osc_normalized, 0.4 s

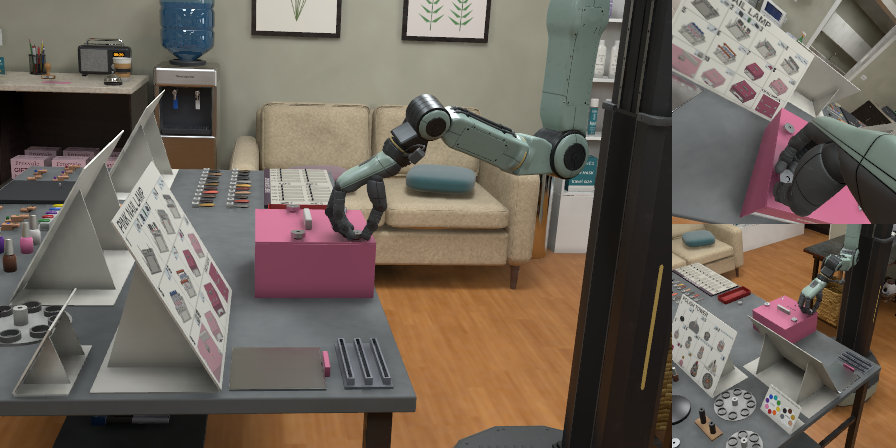R 506 113 135, 0 1 -100, 97 -25 0, 15, tips 16 38 147, 28 67 147, 5 79 149, -16 75 145. Base. Camera 698 1607 577, -10 -96 -27, -100 9 4

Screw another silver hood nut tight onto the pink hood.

[-0.005, -0.007, 0.000, 0.000, 0.000, 0.000, 0.68, -0.016, -0.076, 0.017, 0.006, 0.026, 0.007, 0.000, 0.029, 0.006, 0.000, 0.008, 0.000, 0.001, 0.000, -0.001]
